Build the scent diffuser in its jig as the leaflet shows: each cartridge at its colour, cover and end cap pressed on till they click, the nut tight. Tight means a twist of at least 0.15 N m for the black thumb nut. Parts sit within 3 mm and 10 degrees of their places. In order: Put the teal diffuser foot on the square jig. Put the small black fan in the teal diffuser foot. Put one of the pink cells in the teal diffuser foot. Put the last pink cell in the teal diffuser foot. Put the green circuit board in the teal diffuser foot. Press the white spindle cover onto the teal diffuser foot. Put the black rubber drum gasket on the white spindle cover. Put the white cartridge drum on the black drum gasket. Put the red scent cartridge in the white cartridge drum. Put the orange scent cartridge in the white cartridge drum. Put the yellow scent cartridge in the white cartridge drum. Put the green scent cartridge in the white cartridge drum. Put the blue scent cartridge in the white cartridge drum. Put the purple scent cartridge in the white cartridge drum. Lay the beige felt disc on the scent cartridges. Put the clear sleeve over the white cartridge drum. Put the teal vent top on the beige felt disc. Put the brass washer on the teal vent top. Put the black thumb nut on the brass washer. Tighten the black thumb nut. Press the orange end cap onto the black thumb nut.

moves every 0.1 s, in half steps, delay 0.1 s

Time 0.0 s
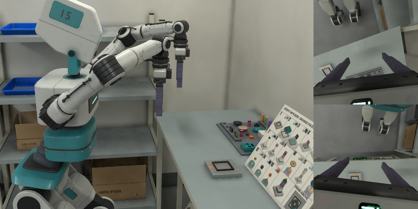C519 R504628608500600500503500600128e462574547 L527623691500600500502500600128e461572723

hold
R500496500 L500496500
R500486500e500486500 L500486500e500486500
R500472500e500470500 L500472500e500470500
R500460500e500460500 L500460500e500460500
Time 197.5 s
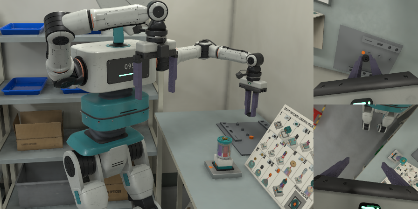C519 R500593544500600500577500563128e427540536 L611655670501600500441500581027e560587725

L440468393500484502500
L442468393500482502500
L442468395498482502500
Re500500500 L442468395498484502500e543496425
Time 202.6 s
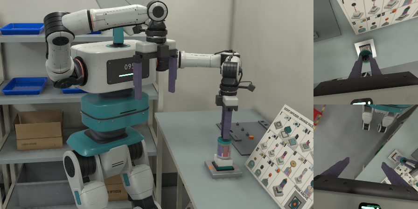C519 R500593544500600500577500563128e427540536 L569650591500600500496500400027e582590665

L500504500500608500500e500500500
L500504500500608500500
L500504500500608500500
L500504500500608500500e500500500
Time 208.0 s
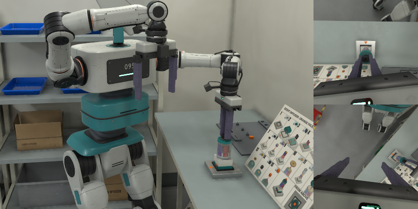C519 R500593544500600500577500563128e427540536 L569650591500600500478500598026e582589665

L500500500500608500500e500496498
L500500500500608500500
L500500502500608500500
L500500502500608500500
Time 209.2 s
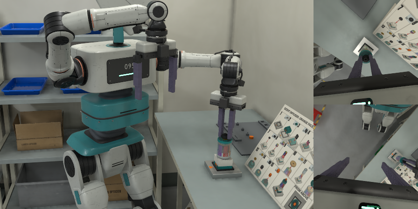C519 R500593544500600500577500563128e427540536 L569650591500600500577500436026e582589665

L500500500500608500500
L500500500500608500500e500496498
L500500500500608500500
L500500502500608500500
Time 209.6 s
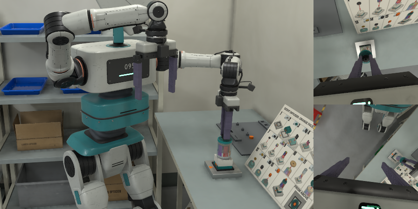C519 R500594544500600500577500563128e427540536 L569650591500600500495500400026e582590665

L500500502500608500500
L500500500500608500500e500494498
L500500500500608500500
L500500500500608500500
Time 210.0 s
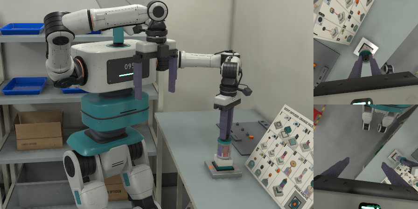C519 R500593544500600500577500563128e427540536 L569650591500600500430500429026e582590665

L500500500500608500500
L500500500500600500500
L500500500500562500500
L500500500500522500500
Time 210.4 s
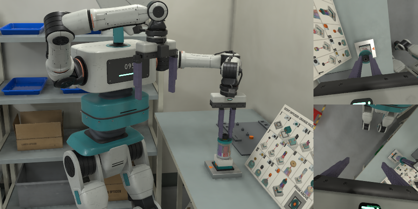C519 R500593544500600500577500563128e427540536 L569650591500600500400500499026e582590665

hold
hold
L500500500500500500510
L500500500500500500507
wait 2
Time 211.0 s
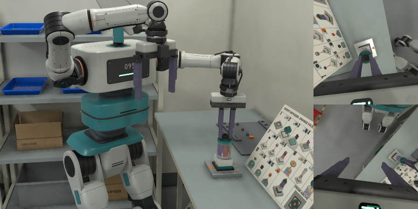C519 R500593544500600500577500563128e427540536 L569650591500600500400500501036e582590665

L500500500500492500500
L500500500500454500500e500492498
L500500500500412500500
L500500500500394500500
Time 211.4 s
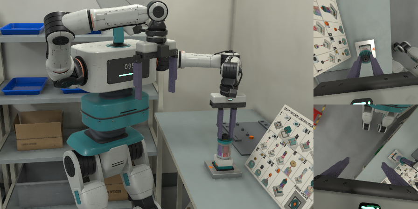C519 R500593544500600500577500563128e427540536 L569650591500600500406500466033e582590665

L500500500500392500500
L500500500500392500500
L500500500500392500500e500494498
L500500500500392500500
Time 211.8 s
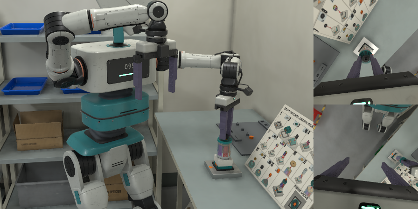C519 R500593544500600500577500563128e427540536 L569650591500600500452500412033e582590665

L500500500500392500500
L500500500500392500500
L500500500500392500500
L500500500500394500500e500494498
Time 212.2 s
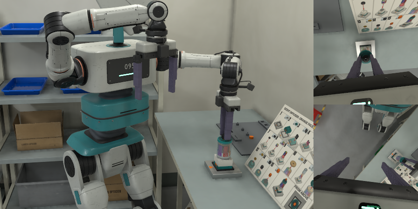C519 R500593544500600500577500563128e427540536 L569650591500600500542500409033e582590665

L500500500500394500500
L500500500500392500500
L500500502502392500500
L500500500500392502500e500496498
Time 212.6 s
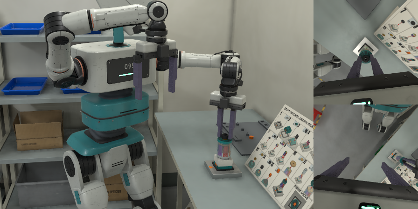C519 R500593544500600500577500563128e427540536 L569650591500600500595500469033e582590665

L500500500500392500500
L500500500500392500500
L500500500500392500500
L500500500500392500500e502496502
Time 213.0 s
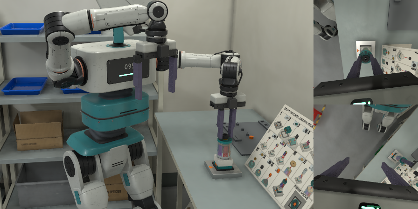C519 R500593544500600500577500563128e427540536 L569650591500600500592500540033e582590665

L500500500500392500500
L500500500500392500500
L500500500500392500500
L500500500500392500500
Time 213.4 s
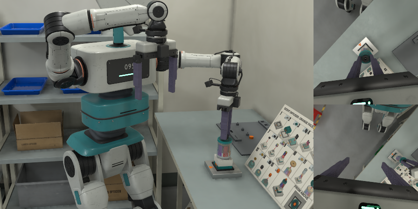C519 R500593544500600500577500563128e427540536 L569650591500600500533500595033e582590665

L500500500500392500500e502494502
L500500500500392500500
L500500500498392500500
L500500500498392500500
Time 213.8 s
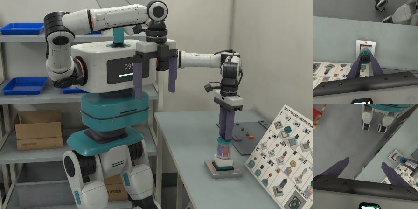C519 R500593544500600500577500563128e427540536 L569650591500600500443500582033e582589665

L500500500500400500482
L500500500500438500500
hold
L500500500500498500500
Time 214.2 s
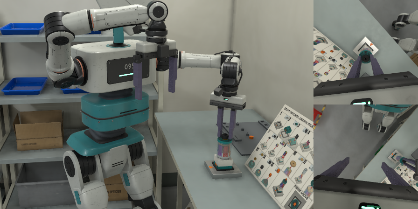C519 R500594544500600500577500563128e427540536 L569650591500600500412500547027e582590665

hold
hold
L500500500500508500500e501492504
L500500500500546500500
L500500500500586500500
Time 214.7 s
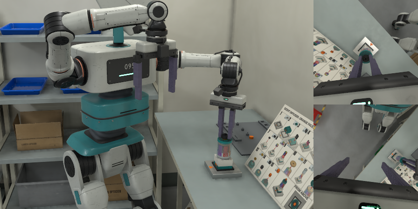C519 R500593544500600500577500563128e427540536 L569650591500600500420500560026e582589665

L500500500500604500500
L500500500500608500500
L500500500500608500500e500496498
L500500500502608500500
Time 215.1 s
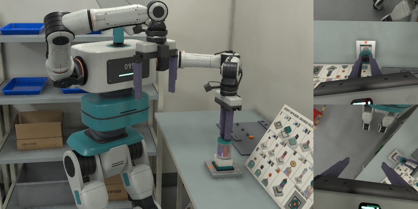C519 R500594544500600500577500563128e427540536 L569650591500600499478501598026e582590665

L500500500502608500500
L500500502500608500500
L500500502500608500500e500496498
L500500502502608500500
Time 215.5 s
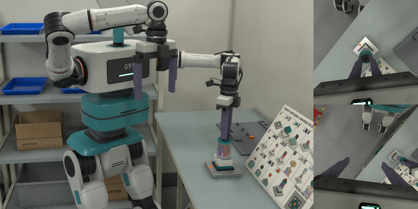C519 R500593544500600500577500563128e427540536 L569650591500600499557501582026e582590665

L500500500502608500500
L500502500500608500500
L500500502500608500500e500496498
L500500502500608500500
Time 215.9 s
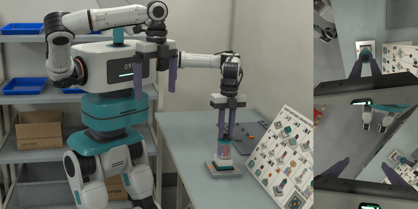C519 R500593544500600500577500563128e427540536 L569650591500600500600500503026e582590665

L500502500500608500500
L500502500500608500500
L500500500500608500500e500496498
L500500502500608500500
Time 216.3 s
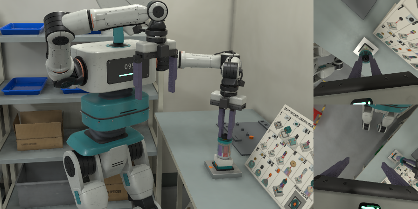C519 R500593544500600500577500563128e427540536 L569650591500600500570500429026e582590665

L500502502500608500500
L500502500500608500500
L500500500500608500500
L500500500500608500500e501496504
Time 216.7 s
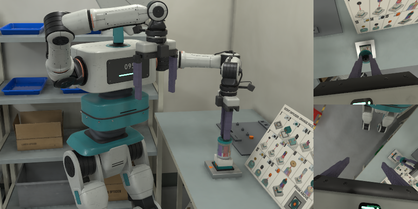C519 R500593544500600500577500563128e427540536 L569650591500600500505500400026e582590665

L500500500500608500500
L500500500500608500500
L500500500500608500500
L500500500500608500500e500498500
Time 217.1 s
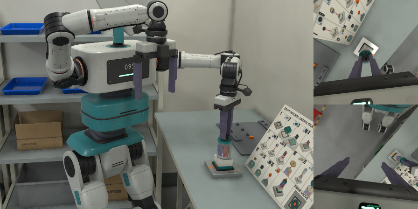C519 R500593544500600500577500563128e427540536 L569650591500600500430500429026e582590665

L500500500500608500500
L500500500500600500500
L500500500500562500500
hold
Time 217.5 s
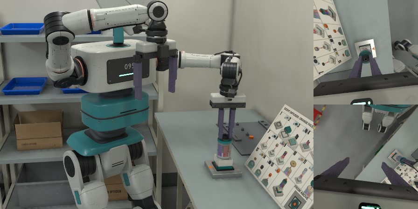C519 R500593544500600500577500563128e427540536 L569650591500600500400500496026e582590665

hold
hold
L500500500500500500510
L500500500500500500507
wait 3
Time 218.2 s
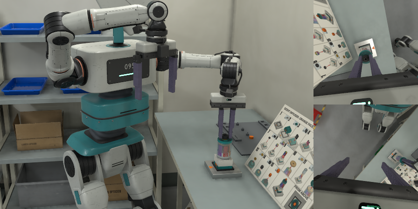C519 R500593544500600500577500563128e427540536 L569650591500600500400500500032e582590665

hold
L500500500500476500500
L500500500500432500500e500492498
L500500500500402500500
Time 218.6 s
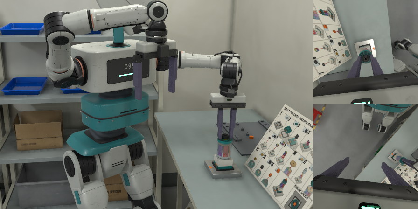C519 R500593544500600500577500563128e427540536 L569650591500600500401500485033e582591665

L500500500500394500500
L500502500500392502500
L500500500500392500500
L500500500500392500500e500494498
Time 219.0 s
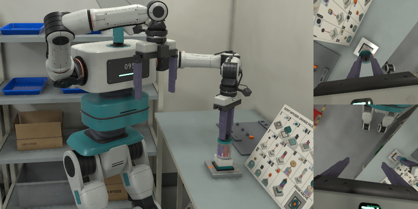C519 R500593544500600500577500563128e427540536 L569650591500600500452500412033e582591665

L500500500500392500500
L500500500500392500500
L500500500500392500500
L500500500500392500500e500496498
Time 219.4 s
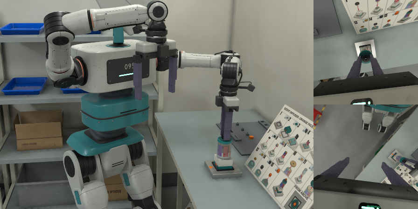C519 R500593544500600500577500563128e427540536 L569650591500600500522500402033e582590665

L500500500500392500500
L500500500500392500500
L500500500500392500500
L500500500500394500500e500496498
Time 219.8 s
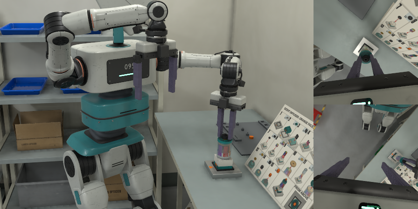C519 R500593544500600500577500563128e427540536 L569650591501600500592499460033e582590665

L500500500500394502500
L500500500500392502500
L500500500502392500500
L500500500502392500500e500496498
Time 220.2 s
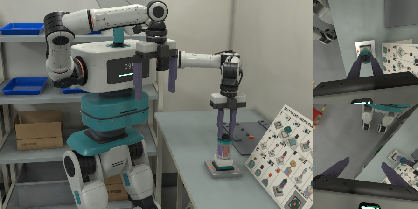C519 R500593544500600500577500563128e427540536 L569650591500600500592500540033e582590665

L500500500500392500500
L500500500500392500500
L500500500500392500500
L500500500500392500500e502494502
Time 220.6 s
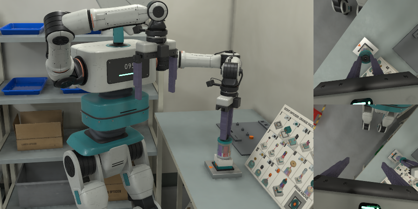C519 R500593544500600500577500563128e427540536 L569650591500600500533500595033e582590665

L500500502500394500500
L500500500500394500500
L500500500500392500500
L500500500500392500500
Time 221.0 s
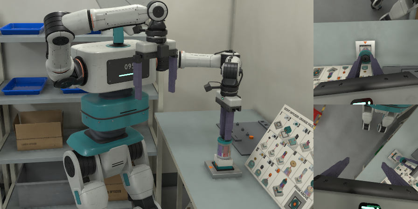C519 R500593544500600500577500563128e427540536 L569650591500600500453500588033e582590665

L500500500500392500500e502494502
L500500500500416500483
L500500500500460500500
L500500500
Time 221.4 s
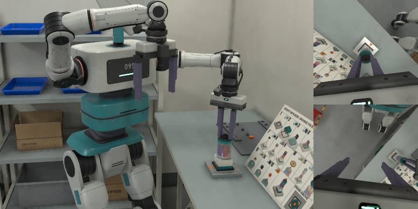C519 R500593544500600500577500563128e427540536 L569650591500600500412500547027e582589665

hold
L500500500500526500500
L500500500498570500500
L500500500498598500500
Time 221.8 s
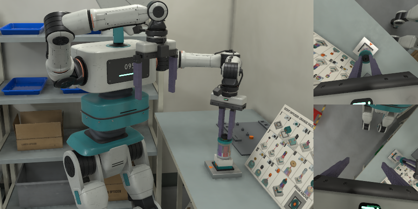C519 R500593544500600500577500563128e427540536 L569650591500600500426500567026e582589665

L500500500500606500500
L500500500500608500500e500498498
L498500500500608500500
L498500500500608500500
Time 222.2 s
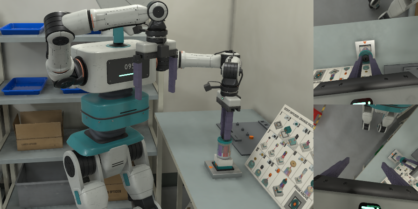C519 R500594544500600500578500563128e427540536 L569650591500600500499500600026e582590665

L500500500500608500500
L500500500500608500500e500494498
L500500500500608500500
L500500500500608500500
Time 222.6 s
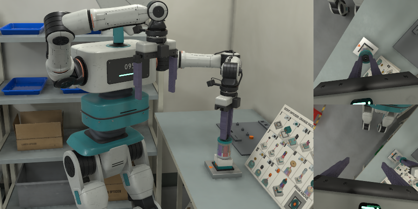C519 R500593544500600500577500563128e427540536 L569650591500600500573500569026e582589665

L500500502500608500500
L500500502502608500500
L500500500502608500500e500496498
L500500500502608500500
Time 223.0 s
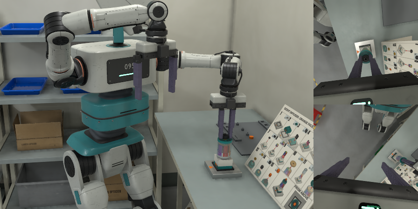C519 R500593544500600500577500563128e427540536 L569650591500600500600500503026e582590665

L500500502502608500500
L500500502500608500500
L500500502500608500500e500494498
L500500502502608500500
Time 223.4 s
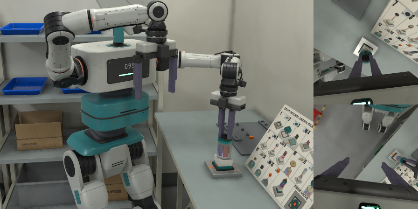C519 R500594544500600500578500563128e427540536 L569650591500600499562499422026e582590665

L500500502502608500500
L500500502502608500500
L500500502502608500500
L500500502502608500500e500496498
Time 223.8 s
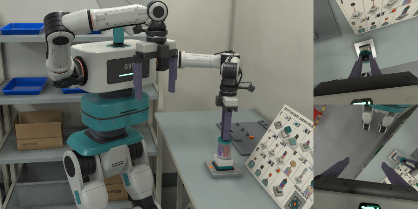C519 R500593544500600500577500563128e427540536 L569650591500600499484499401026e582590665

L500500500502608500500
L502500500500608500500
L500500500500608500500
L500500500500608498500e500496498
